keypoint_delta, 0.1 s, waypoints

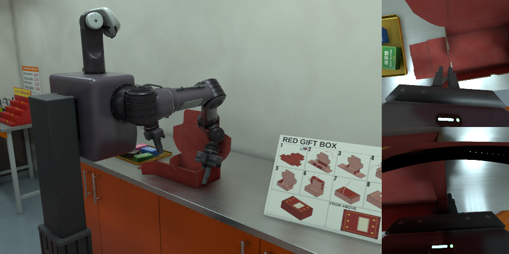R 38 594 1456, -29 90 -33, 75 1 -66, 9. L -156 504 1627, 22 95 21, 55 6 -83, 12. Base. Camera 620, -1 24 97, 100 2 0

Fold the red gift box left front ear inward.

R499505499504498489491497501 L438505466478507477492503493 B500500500
